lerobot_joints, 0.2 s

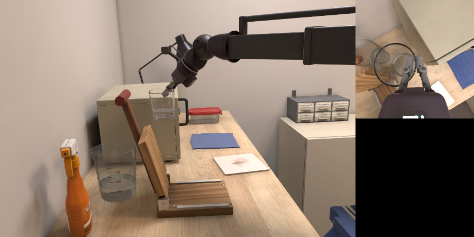R joints 45 167 186 16 -48 156, 759 -655 264, 62 -33 -71, -46 -89 1, 6. Torso joints 783. Camera 722 331 434, 0 -97 -25, -100 1 -5
{"j1.pos": 45.1, "j2.pos": 167.2, "j3.pos": 185.8, "j4.pos": 16.3, "j5.pos": -47.7, "j6.pos": 155.9, "grip.pos": 9, "t1.pos": 783.0}

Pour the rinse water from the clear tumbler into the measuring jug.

{"j1.pos": 45.3, "j2.pos": 173.1, "j3.pos": 191.5, "j4.pos": 22.8, "j5.pos": -51.2, "j6.pos": 145.5, "grip.pos": 0, "t1.pos": 783.1}
